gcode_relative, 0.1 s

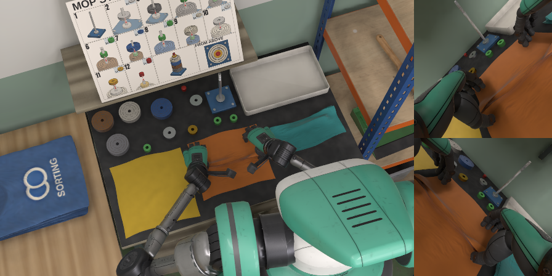R 441 79 20, 10 5 -99, 90 43 11, 60, tips 15 9 125, 21 84 125, 4 84 125, -12 84 121, -28 87 109. L 410 258 19, 11 0 -99, -99 4 -11, 61, tips 15 -8 124, 21 -84 125, 4 -84 125, -13 -85 122, -28 -87 110. Base. Camera -261 254 1709, 41 -1 -91, -12 -99 -4

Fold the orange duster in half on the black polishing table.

T1 G91 G1 X0.0 Y0.0 Z0.0 A-0.3 B0.3 C0.2 S51.8
T1 M100 (index) 0.0 -2.6 0.0
T1 M100 (middle) 0.0 -2.6 0.0
T1 M100 (ring) 0.0 -2.6 0.0
T1 M100 (little) 0.0 -3.0 0.0
T2 G91 G1 X0.0 Y0.0 Z0.0 A-0.1 B0.6 C0.0 S50.7
T2 M100 (thumb) 0.3 -1.1 0.0
T2 M100 (index) 0.0 2.6 0.0
T2 M100 (middle) 0.0 2.6 0.0
T2 M100 (ring) 0.0 2.6 0.0
T2 M100 (little) 0.4 2.0 0.0
